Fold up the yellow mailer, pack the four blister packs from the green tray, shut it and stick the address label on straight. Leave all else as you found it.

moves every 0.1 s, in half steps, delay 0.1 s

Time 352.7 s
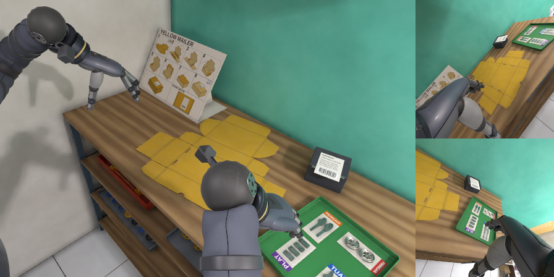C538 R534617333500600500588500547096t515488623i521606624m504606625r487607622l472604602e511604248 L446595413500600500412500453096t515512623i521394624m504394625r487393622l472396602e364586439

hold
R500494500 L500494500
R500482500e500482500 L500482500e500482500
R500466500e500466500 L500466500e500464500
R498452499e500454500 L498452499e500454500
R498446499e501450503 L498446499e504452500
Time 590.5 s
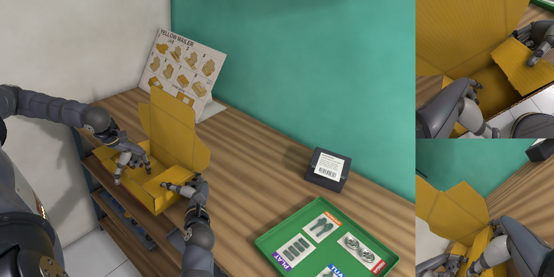C538 R490652401430512570571511570071t521489623i516606624m506544575r490541567l478539559e500649271 L453661410497594466431474433068t516508622i515394623m506456574r490460566l479461560e360614438

Rt492503500
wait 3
Li499515504
Ri498495502
hold
hold
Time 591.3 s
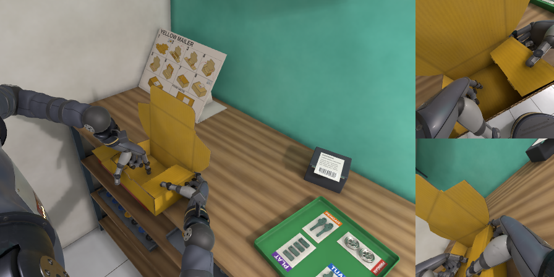C538 R490652401430512570571511570070t522490623i515605624m506544575r490541567l478539559e500649271 L453661410497594466431474433068t516508622i515394623m506456574r490460566l479461560e360614438

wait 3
Rm500499500
hold
Ri499496501
Rm500500499
hold
Li500515503
Ri499495501
Ri499494501
Ri499494502 Li500515504
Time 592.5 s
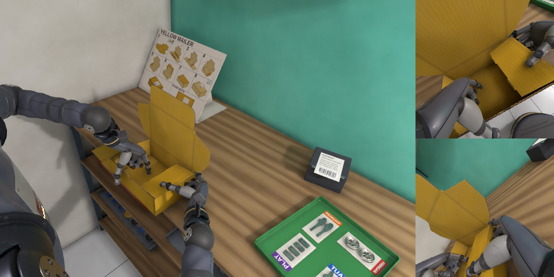C538 R490652401429512570571511570068t522490623i515603624m506544574r490541567l478539559e500649271 L453661410497594466431474433068t516508622i515394623m506456574r490460566l479461560e360614438

Ri500494502
Ri500493502
Ri500491502m500500501
Ri500492502
Ri500492502
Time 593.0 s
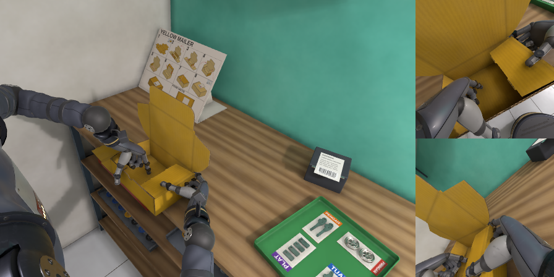C538 R490652401429512570571511570067t523490623i515601625m506543574r490541567l478539559e501649271 L453661410497594466431474433068t516508622i515394623m506456574r490460566l479461560e360614438

Rt491502500
Ri500492502
Ri500492502
Rt491501500i500492502
Rt490501500
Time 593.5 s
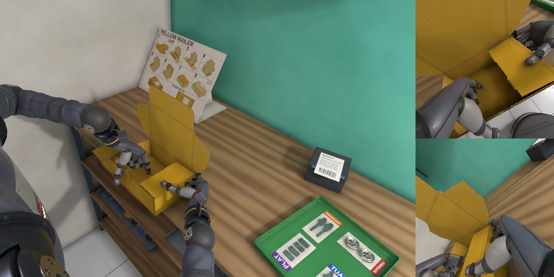C538 R490652401429512570571511570066t524491623i515600625m506543575r490541567l478539559e501649271 L453661410497594466431474433068t516508622i515394624m506456574r490460566l479461560e360614438

Rt489501500i500491502
Rt488501500
Rt487502500
hold
Rt486502500
R494514499
hold
Rt486502499
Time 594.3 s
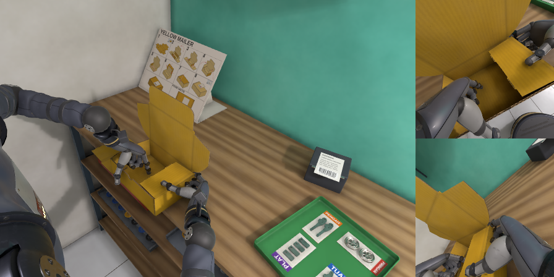C538 R490652401429512570571511570066t524491623i515599625m506543575r490541567l478539559e501649271 L453661410497594466431474433068t516508622i515394624m506456574r490460566l479461560e360614438

Rt485502499
hold
Rt488502500
hold
Rt487502499i500493501
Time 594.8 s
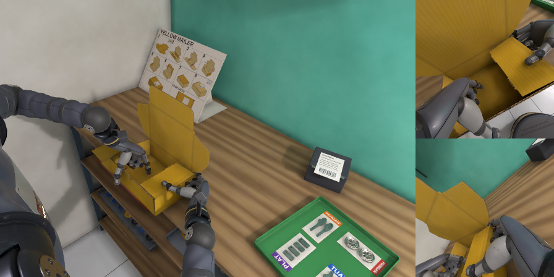C538 R490652401429512570571512570065t523491623i515599626m506543575r490541567l478539559e501649271 L453661410497594466431474433068t516508622i515394624m506456574r490460566l479461560e360614438

Rt486502499
hold
Rt486501500
hold
Rm500500499
Rt485501499
hold
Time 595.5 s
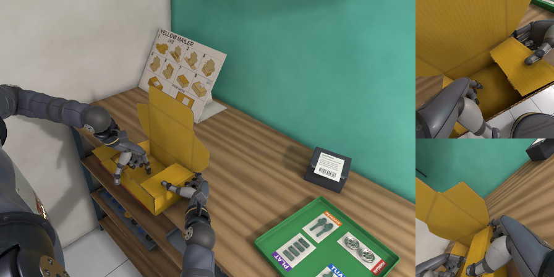C538 R490652401429512569570512570064t523492623i515597625m506543575r490541567l478539559e501649271 L453661410497594466431474433068t516508622i515394624m506456574r490460566l479461560e360614438

Ri500494502
hold
Rm500500501
hold
hold
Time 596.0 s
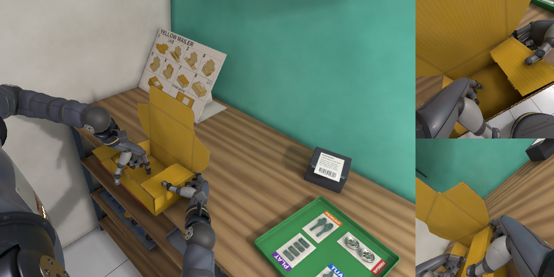C538 R490652401429512570571512570065t522492623i515600625m506543575r490541567l478539559e501649271 L453661410497594466431474433068t516508622i515394624m506456574r490460566l479461560e360614438

Rt485502500
Ri501493501
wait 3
Rt484502499
Ri500494502
Ri500493502m500500499
hold
hold
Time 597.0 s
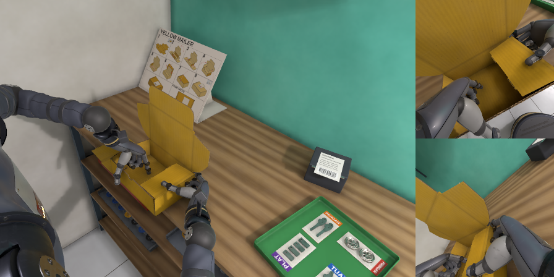C538 R490652401429512570571512570066t521491623i516600625m506544574r490541567l478539559e501649271 L453661410497594466431474433068t516508622i515394624m506456574r490460566l479461560e360614438

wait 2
Rt486503499
hold
Rt487502499
Rt489503500
Rt489502500
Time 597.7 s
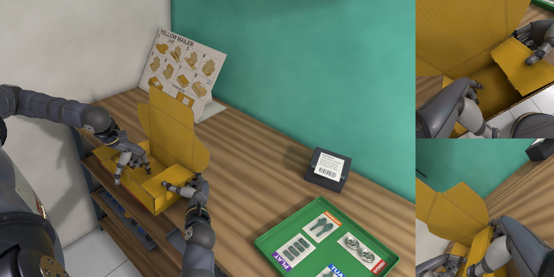C538 R490652401429512570571512570065t522492623i516599626m506544574r490541567l478539559e500649271 L453661410497594466431474433068t516508622i515394624m506456574r490460566l479461560e360614438

Rt488502500
Rt486502500i499493501
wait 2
Rt485502499
hold
Ri500493502
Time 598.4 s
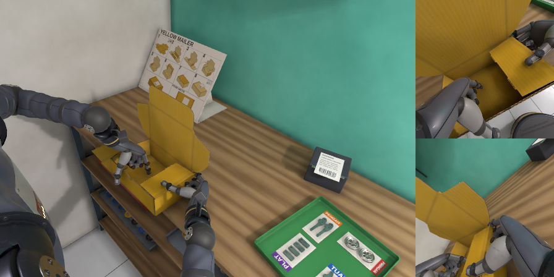C538 R490652401429512570571512570064t522492623i515598625m506544574r490541567l478539559e501649271 L453661410497594466431474433068t516508622i515394624m506456574r490460566l479461560e360614438

Rm500500501
hold
Ri501492502
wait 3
Ri500493501
hold
Ri500494501
hold
Rm500500499
Ri500494501
hold
hold
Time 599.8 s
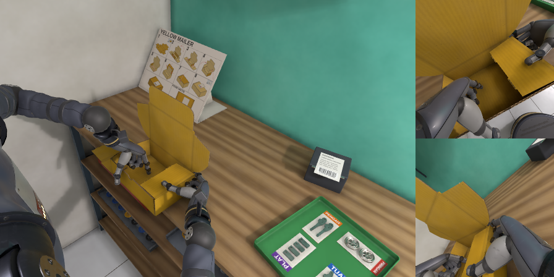C538 R490652401429512570571512570063t522492623i515597625m506544574r490541567l478539559e501649271 L453661410497594466431474433068t516508622i515394624m506456574r490460566l479461560e360614438

hold
Ri500494502
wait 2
Rt485501500
hold
Ri500492501
Rt485503499i500493501
hold
Rt485503499
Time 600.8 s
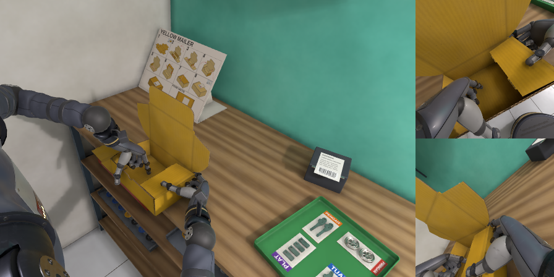C538 R490652401429512570571512570066t522490623i515598625m506544574r490541567l478539559e501649271 L453661410497594466431474433068t516508622i515394624m506456574r490460566l479461560e360614438

Rt487502500m500500501
Rt488502500i500494502
Rt486502500i500493502
hold
Rt485503499
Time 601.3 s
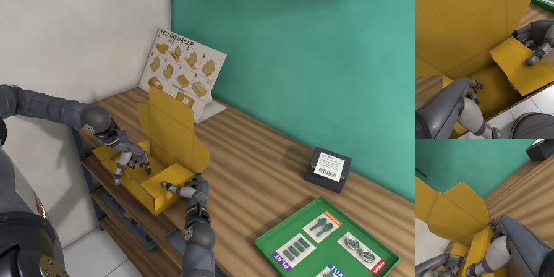C538 R490652401429512570571512570067t522490623i515600625m506543575r490541567l478539559e501649271 L453661410497594466431474433068t516508622i515394624m506456574r490460566l479461560e360614438

hold
hold
Rt487502500i500492502
Rt488503500m500500499
hold
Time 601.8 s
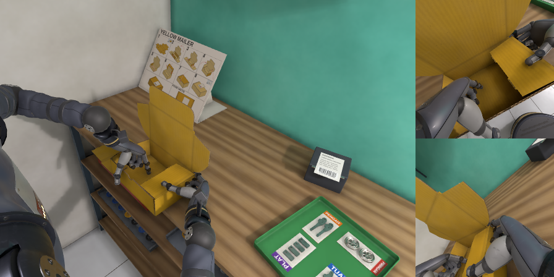C538 R490652401429512570571512570066t522490623i515600625m506544575r490541567l478539559e500649271 L453661410497594466431474433068t516508622i515394624m506456574r490460566l479461560e360614438

Rt486503499i500492501
hold
Ri500493501
Rt488502500
Rt488502500m500500501
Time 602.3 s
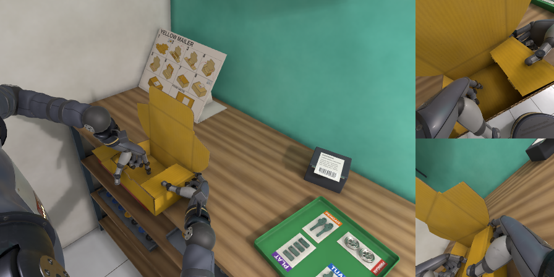C538 R490652401429512570571512570064t522492623i515598625m506544574r490541567l478539559e501649271 L453661410497594466431474433068t516508622i515394624m506456574r490460566l479461560e360614438

Rt487502500i500495501
Ri500494502
Rt486501500 L494520495
Rt486501499 L496496498491498511500
L497464502490494510500
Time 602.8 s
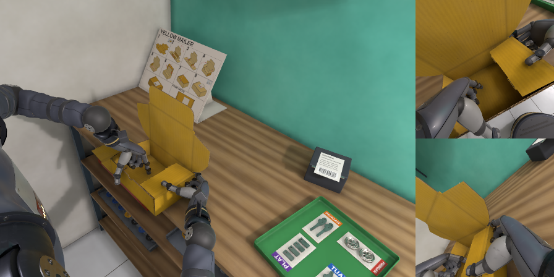C538 R490652401429512570571512570066t523491623i515600625m506544575r490541567l478539559e501649271 L453661410497594465431473433067t516508622i515395624m506456574r490460566l479461560e360614438

Rt485503499 L498442511492492498500i500506501
Rt486503500 L494436516493492490500t499502501i500491498
Ri500494501 L483446521493494478500t499504501i500487497
Ri500495501 L474456525493494468500i500489497
Rt485504500i500496500 L468460527492492464500t499502500
